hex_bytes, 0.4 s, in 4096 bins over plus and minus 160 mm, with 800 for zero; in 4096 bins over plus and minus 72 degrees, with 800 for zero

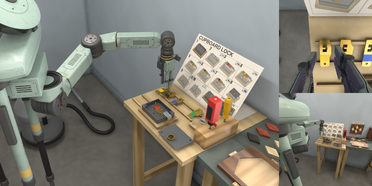R 138 876 1327, 0 100 -1, 53 -1 -85, 39. Base. Camera 932, 0 58 82, 100 0 0

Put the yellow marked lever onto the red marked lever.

80B7F98137FE7FB7F8AC6800800800
